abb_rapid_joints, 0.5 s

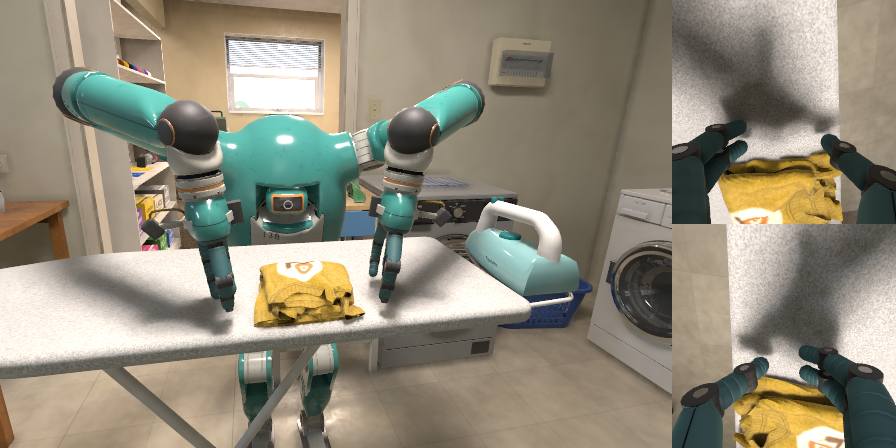R joints 135 58 -104 81 -60 74 33, 591 -137 913, 0 13 -99, -98 -19 -2, 30, tips 0 -24 145, 12 23 146, -12 23 147. L joints 137 54 -106 80 -58 72 31, 587 108 913, -1 -14 -99, 97 -25 3, 76, tips 0 47 145, 12 -46 147, -12 -46 147. Torso joints 368. Camera 1115 -94 1165, -94 22 -28, 22 98 2
T_ROB_R: MoveAbsJ [134.9,57.8,-103.9,80.6,-59.9,74.3,33.3], vmax, fine, tool0;
T_ROB_R: g_MoveTo 30.2;
T_ROB_R: Set_thumb [0.0,-24.2,145.4];
T_ROB_R: Set_index [11.5,23.0,146.4];
T_ROB_R: Set_middle [-11.5,23.2,146.5];
T_ROB_L: MoveAbsJ [136.9,54.3,-105.9,80.2,-57.6,72.4,31.3], vmax, fine, tool0;
T_ROB_L: g_MoveTo 75.6;
T_ROB_L: Set_thumb [0.0,46.9,145.4];
T_ROB_L: Set_index [11.5,-46.0,146.7];
T_ROB_L: Set_middle [-11.5,-45.7,146.8];
Set_torso [368.0];

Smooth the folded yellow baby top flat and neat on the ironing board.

T_ROB_R: MoveAbsJ [135.0,52.6,-105.0,76.8,-61.5,75.7,34.8], vmax, fine, tool0;
T_ROB_R: g_MoveTo 30.4;
T_ROB_R: Set_thumb [0.0,-24.3,145.4];
T_ROB_R: Set_index [11.5,23.2,146.5];
T_ROB_R: Set_middle [-11.5,23.3,146.5];
T_ROB_L: MoveAbsJ [137.5,50.0,-107.3,78.7,-59.1,72.7,36.2], vmax, fine, tool0;
T_ROB_L: g_MoveTo 76.3;
T_ROB_L: Set_thumb [0.0,47.2,145.4];
T_ROB_L: Set_index [11.5,-46.4,146.7];
T_ROB_L: Set_middle [-11.5,-46.5,146.7];
